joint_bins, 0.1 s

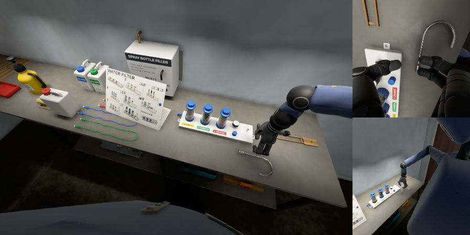R joints 93 51 -119 120 -64 -15 -28, 616 -291 91, 7 0 -100, -100 -6 -7, 37, tips 0 -34 160, 15 25 160, -15 25 160. Torso joints 802. Base. Camera 128 14 830, 58 17 -80, 28 -96 -1

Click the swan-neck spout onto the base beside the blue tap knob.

128 130 127 130 129 125 115 48 128 129 128 128 128 128 128 128 128 128 128 128 128
